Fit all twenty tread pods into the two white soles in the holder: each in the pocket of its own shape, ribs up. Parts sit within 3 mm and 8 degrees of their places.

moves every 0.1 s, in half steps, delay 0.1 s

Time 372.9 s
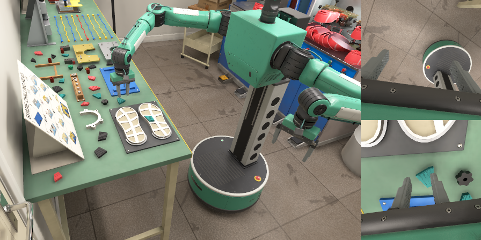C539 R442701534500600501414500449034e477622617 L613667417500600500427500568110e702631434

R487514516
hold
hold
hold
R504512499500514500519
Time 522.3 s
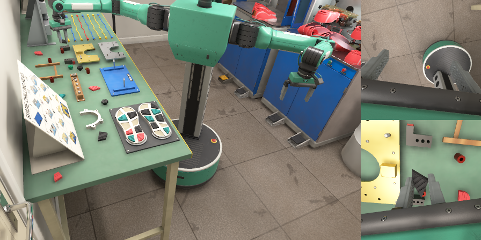C539 R338683638500600501426500433025e411639694 L647667502500600500400500497110e698632576

R578496406500454500500e491500492
R581498402498452498500e485504485
R583498400498450498500e478500477
R584500398500448498500e469492469
R584500398500450500500e463492460
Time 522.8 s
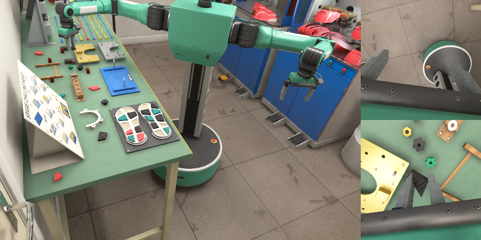C539 R359682612500600501462501407025e407639691 L647667502500600500400500497110e698631576

R584500398498450500500e460490455
R583498400498450498500e456490446
R583500400498450498500
R583498400498450498500
R583500400498450500500
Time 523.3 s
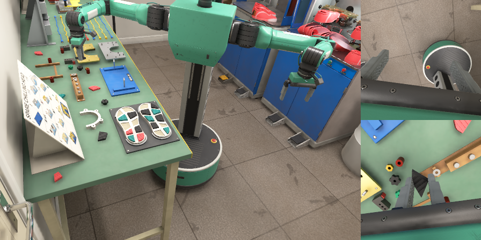C539 R380682585500600501508501400025e396636678 L647667502500600500400500497110e698631576

R583500400498450500500
R583498402500450500500
R583498402500450498500
R583498400498450498500
R583498400498452500500
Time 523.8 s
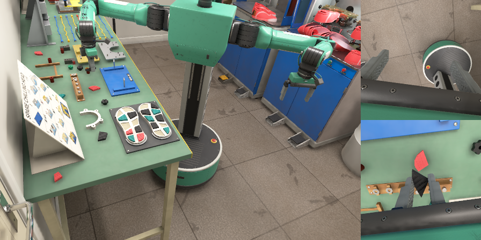C539 R402682558500600501552501415025e383628651 L647667502500600500400500497110e698631576

R583498402498452500500
R583498402498450500500e493472364
R583498402498450500500
R583500402498450500500
R582510404498450498500
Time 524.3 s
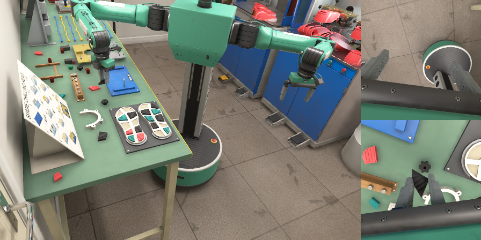C539 R424682531499600501585501447025e378622615 L647667502500600500400500497110e698632577

R580536404498452500500
R575560409498456500500e540510371
R562576427498464500500e537518399
R543576447498472500500
R522556474498484500500
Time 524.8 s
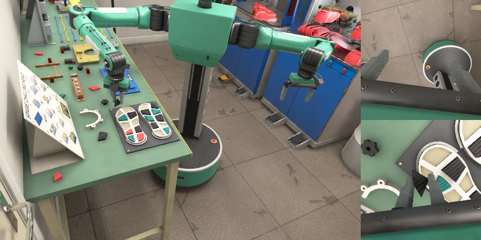C539 R443696507499600501599501484025e386622581 L647667502500600500400500497110e698632577

R505532493
R498512502
hold
hold
hold
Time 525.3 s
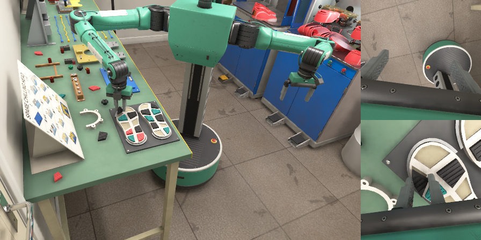C539 R445702505500600500599500489025e388626575 L647667502500600500400500497110e698632577

hold
R497500504
R495500505
hold
hold
R500498502
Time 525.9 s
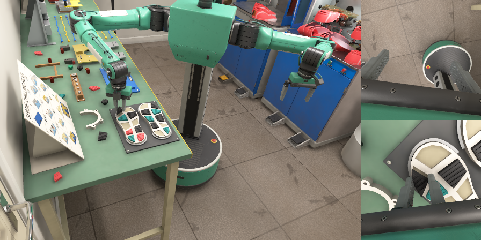C539 R444702505500600500599500489025e388626576 L647667502500600500400500497110e698632577

hold
Re503492496 Le500484500
R500506502
R500512502500502500500
R499516504
R500510502498502500500
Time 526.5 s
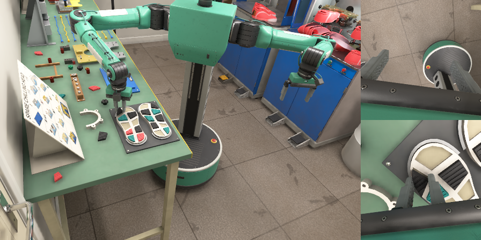C539 R444704505500600501599500488025e388626575 L647667502500600500400500497110e698630577

R500510502
R500510502
hold
hold
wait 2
R498500502500500500510
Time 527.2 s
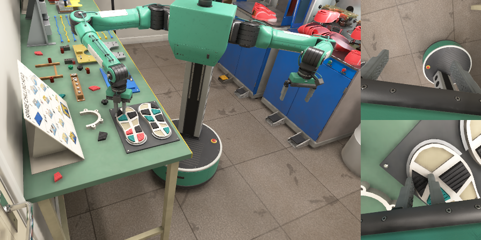C539 R445706505500600500599500487025e389627575 L647667502500600500400500497110e698630577

R498500502500500500508
hold
hold
R500494502
R500488502
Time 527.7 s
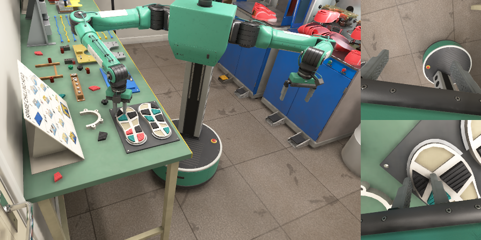C539 R444707505500600500599500487033e389627575 L647667502500600500400500497110e698630577

R499468504
R496440507
R486420520500506500500
R470410539500516500500e477460553
R449422561500524498519
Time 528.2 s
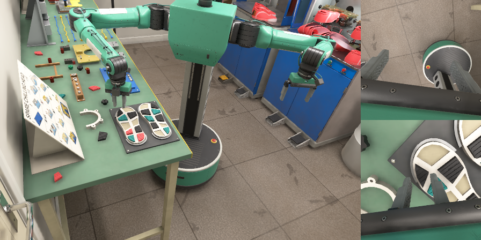C539 R443695507499600500599501486033e387623579 L647667502500600500400500497110e698630577

R432446582500532498500
R420472596502536500500
R417490600502538500500
R417502600502538500500
R419510600500538500500
